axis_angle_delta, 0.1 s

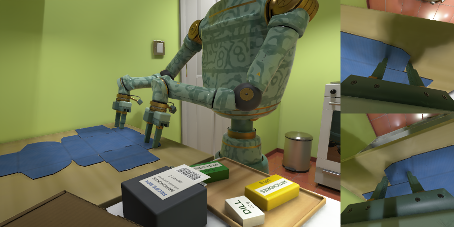R 485 -328 16, 26 9 -96, -12 99 6, 52. L 450 -21 16, 26 -3 -96, -11 99 -6, 51. Base. Camera 742 677 279, -47 -86 -20, -88 48 -3

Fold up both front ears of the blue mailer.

right position: -0.4 1.0 -0.1; rotation: 0.97 0.08 0.23 1.4; gripper: 5.0
left position: -0.5 0.0 0.0; rotation: -0.98 0.08 0.18 1.1; gripper: 5.0
base: 0.0 0.0 0.0
